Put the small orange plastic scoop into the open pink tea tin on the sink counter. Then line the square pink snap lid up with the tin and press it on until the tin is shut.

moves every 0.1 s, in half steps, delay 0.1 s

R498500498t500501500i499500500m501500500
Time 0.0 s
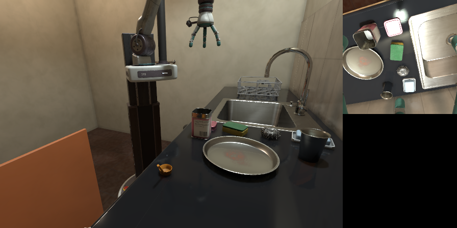C518 R537485457499600500594501534120t500431623i559534623m441534623e488412481

R493506491500498500500t500503501i496498502m504498502
R487518477500494498500t500510503i488493504m512493504
R481530462498490496500t500504500i496498500m504498500
R476540450498486496500t500503499i498499498m502499498
R469550439498480496500t500503499i502501499m498501499
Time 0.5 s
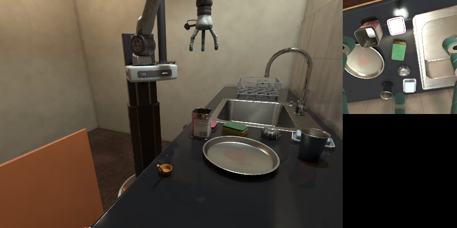C518 R535489451501600499592500539108t500438625i552530625m448530625e487412479

R465560430495474495500t500508501i490494502m510494502
R463564424493470495500t500503499i497498499m503498499
R460566420491466493500t500509499i493496498m507496498
R458568416487462495500t500508499i496498498m504498498
R456570417485458496500i493496499m507496499
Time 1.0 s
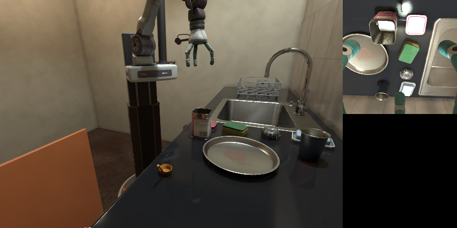C518 R526506432505600495579499561094t500446623i546527624m454527624e488415469

R456570417486458498500t500506500i491495500m509495500
R458568416484456500500t500506500i490494500m510494500
R456568417482456500500t500506500i490495500m510495500
R456568417480456502500t500507500i496498500m504498500
R456568415480458504500t500507500i496498500m504498500
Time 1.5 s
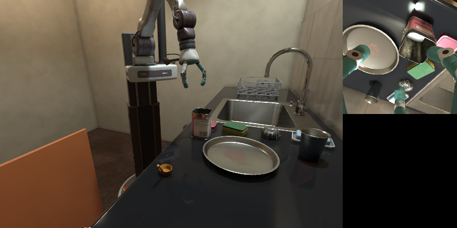C518 R516524411510598485549509587069t500456623i534520623m466520623e489424454

R456568415481460506500t500497499i496498499m504498499
R454566415483462508500t500506499i486492497m514492497
R454564415483464508500t500501500i499499500m501499500
R453560413483468508500t500512499i491495498m509495498
R451554411483470510500t500502500i506503501m494503501
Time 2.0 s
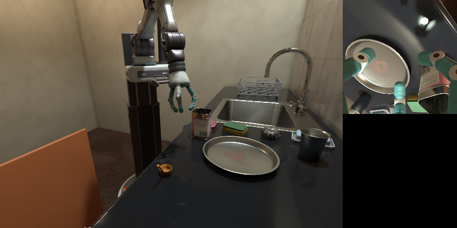C518 R506542389511596474516524596053t500462623i527515622m473515622e486439437

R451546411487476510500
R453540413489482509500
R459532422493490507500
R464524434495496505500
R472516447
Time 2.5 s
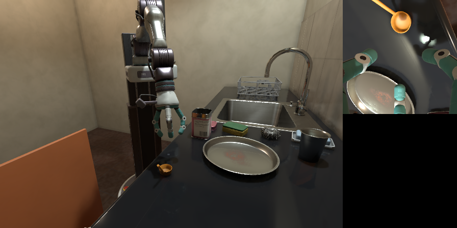C518 R496553367508594468498532595059t500464623i531518623m469518623e480457426

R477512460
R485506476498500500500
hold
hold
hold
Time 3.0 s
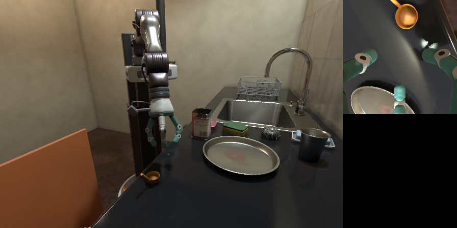C518 R492556360507594467497533594059t500464623i531518623m469518623e477466423

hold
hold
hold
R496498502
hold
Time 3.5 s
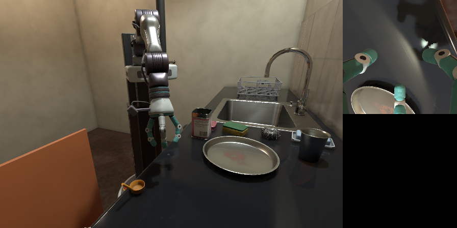C518 R492556360507594467497534594059t500464623i531518623m469518623e477466423

hold
R496498498
R487492491496502498500
R476486483490504497500
R465482474481508496500
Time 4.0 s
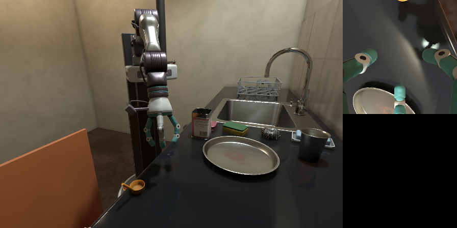C518 R490555358507593465498536593059t500464623i531518623m469518623e477466423

R458482467475510495500
R453486461471512493500
R451494459471512493500
R453506463475510495500
R458514469480508498500
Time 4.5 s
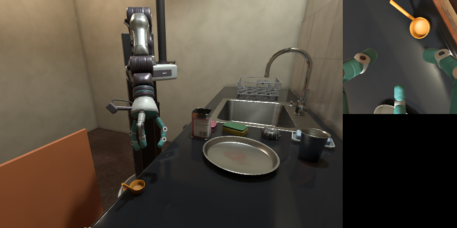C518 R480552348507582444509556583059t500464623i531518623m469518623e471464422

R469518477488504499500
R478516484494502501500
R487512493
hold
hold
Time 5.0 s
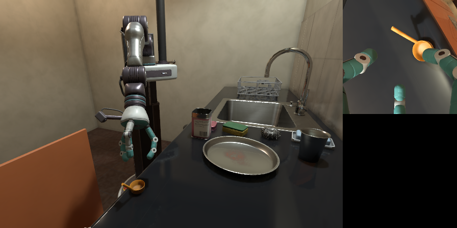C518 R474556343505578438511562578059t500464623i531518623m469518623e468471421

hold
Rt500503501i500500501m500500501
Rt500516503i495497503m505497503
Rt500534502i488493507m512493507
Rt500549493i484491507m516491507
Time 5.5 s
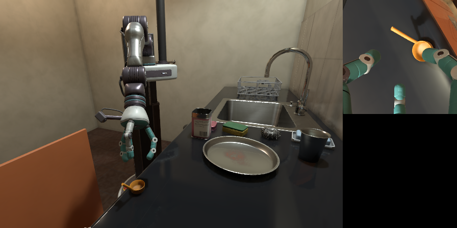C518 R474556343505578438511562578052t500472625i530517625m470517625e468471421

Rt500548485i484491504m516491504
Rt500532486
Ri492495499m508495499
Rt500504497i495497499m505497499
Rt500497502i491495492m509495492
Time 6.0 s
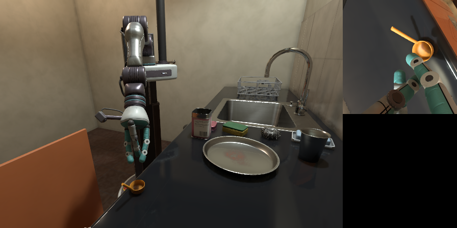C518 R474556343505578438511562578024t500524613i513508630m487508630e468471421

Rt500487508i497498479m503498479
Rt500480510i500500466m500500466
Rt500482508i508504468m492504468
Ri507504478m493504478
Rt500485508i502501489m498501489
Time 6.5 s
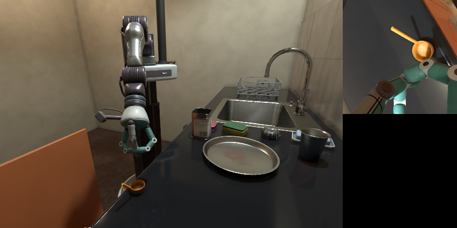C518 R474556343505578438511562578015t500514616i512507600m488507600e468471421

Rt500493502i502501497m498501497
Rt500495501i501501498m499501498
R498508500
R500524496504500500500
R499542494506500499500
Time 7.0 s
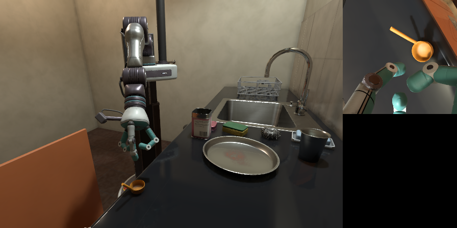C518 R474557343505578438511561578008t500501623i514508591m486508591e468472421

R499556492506500499500
R499560494506500499500
R498556496
R498546498500500500500
R498536500
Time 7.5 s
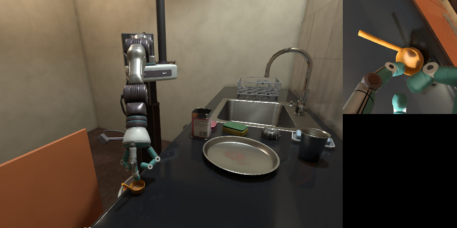C518 R474572341505581442512557581008t500500623i514508591m486508591e468490421

R500522504
R505510511500498500500
R512502519
R517498526500496500500
R522498534500494500500
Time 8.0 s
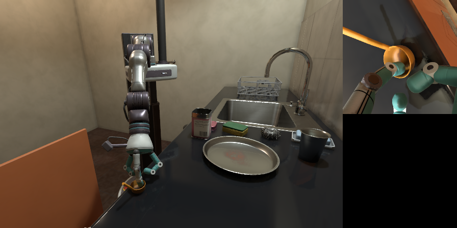C518 R476576344506581442511557581008t500500623i514508591m486508591e468494422

R527498539502494500500
R531498543506492501500
R536498548508492501500
R541500556510490501500
R546500563512488503500
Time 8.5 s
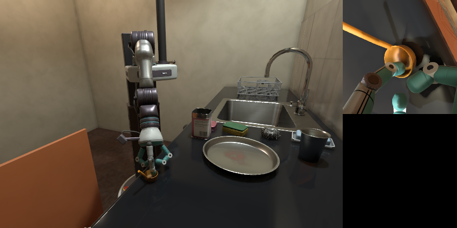C518 R484576355509583446505554584008t500500623i514508591m486508591e473483421

R548500565514486502500
R550498565514486502500
R550498563512486503500
R545500559512488503500
R539500554510488503500
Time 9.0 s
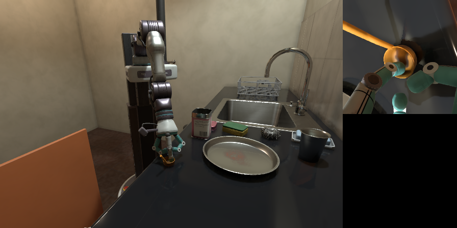C518 R497576372512589457493544589008t500500623i514508591m486508591e481475423

R536498548506488501500
R531500541504490502500
R526500535502492500500
R520500530502494500500
R515498522502494500500
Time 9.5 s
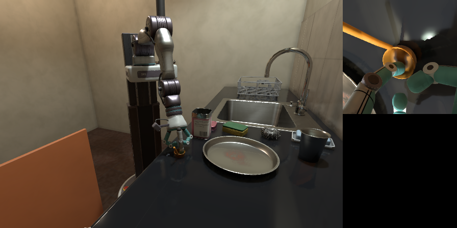C518 R505576383515591462484540590008t500500623i514508591m486508591e488471425

R507492511
R498482500500500500500
R493468495
R494452497
R496440500
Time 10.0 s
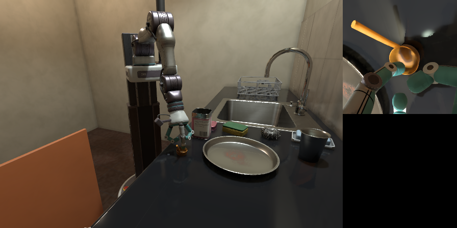C518 R506571384515592463482540590008t500500623i514508591m486508591e489467426

R496432500
R498436500
R498446500
R498462500
R496482500
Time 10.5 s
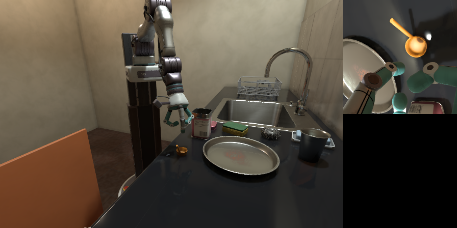C518 R506556384515591462483540590008t500500623i514508591m486508591e487453430

hold
hold
hold
Rt500497502i501500503m499500503
Rt500480507i507504518m493504518
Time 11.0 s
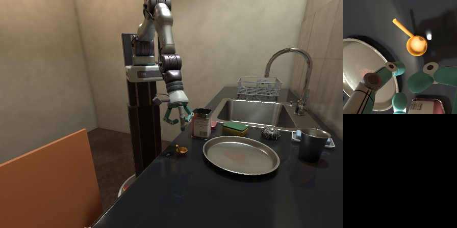C518 R506555384515592463483540590008t500500623i514508591m486508591e487452430

Rt500457507i524514531m476514531
Rt500442500i536521529m464521529
Rt500449494i539523516m461522516
hold
hold
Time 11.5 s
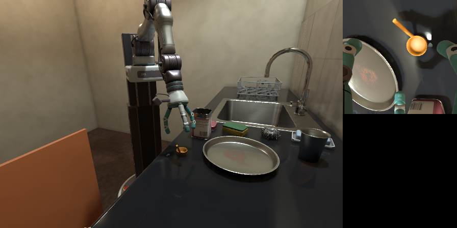C518 R506555384515592463483540590107t500439626i552530625m449530625e487452430

Rt500496498i504502499m495503499
hold
R498492500502508496500t500505499i496498499m504498499
R498482498505522491500t500505500
R496480496511538487500t500511500i491495499m510494499
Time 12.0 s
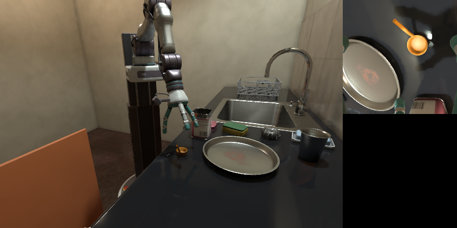C518 R506554384515592463487539591118t500434623i557533624m443533624e487451430

R493488493514554482500t500503501i497498501m503498501
R493494491516564478500t500511502i487492503m512493503
R493498491518566478500t500506500i496498500m504498500
R493498491518566480500t500507499i492496499m508496499
R493498493516568480500t500505498i495497498m505497498
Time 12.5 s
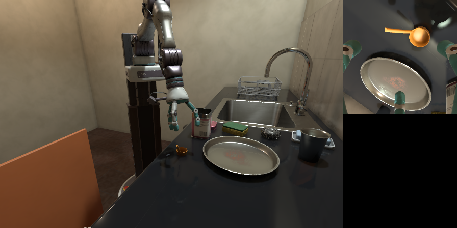C518 R505552381512594468541525588093t500446624i546526625m454527625e486450431

R493498493516568480500t500506499i493496499m507496499
R493498493514568482500t500507500i491495500m509495500
R493498493514568482500t500508500i490494500m510494500
R493498493514568484500t500508500i491495500m509495500
R493498493514568484500t500507500i490494500m510494500
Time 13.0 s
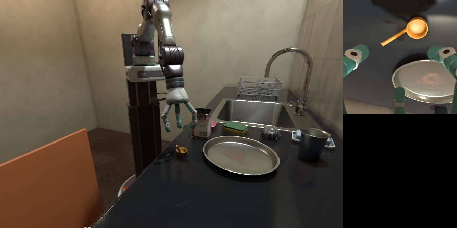C518 R504552379509596474588504548070t500456623i535520623m465520623e486453429

R493498493514568486500t500507500i495497500m504497500
R493500493512570486500t500511500i491495500m509495500
R495500495512570486500t500512500i495497500m505497500
R495498495513570488500t500512500i490494500m510494500
R495498493511570489500t500511500i495497500m505497500
